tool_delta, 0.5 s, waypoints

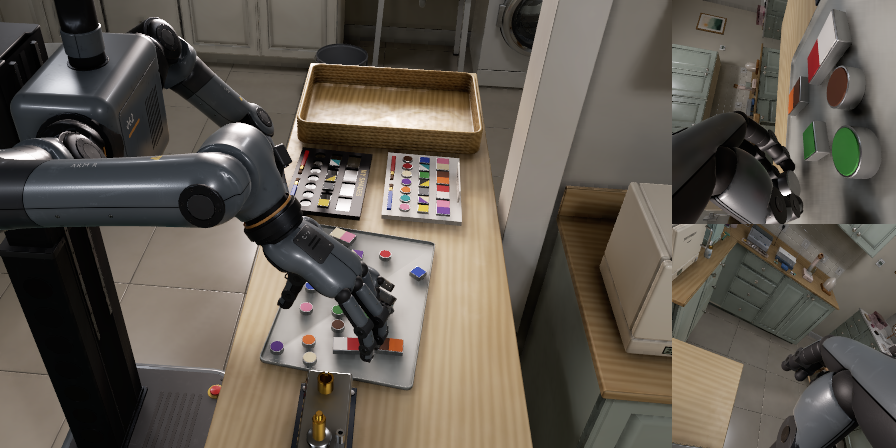R 6 582 540, 0 100 0, 91 0 -41, 96, tips 17 -13 122, 29 106 123, 6 107 125, -18 107 121. L 122 1006 975, 65 72 25, -54 20 82, 14, tips 17 -28 123, 25 -68 125, 6 -50 123, -13 -42 59. Base. Camera 1033, 1 63 77, 100 -2 0

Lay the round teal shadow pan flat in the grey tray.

R500500500 L500500500500500500512t500506500i501493500m500490501r500500501 B500500500
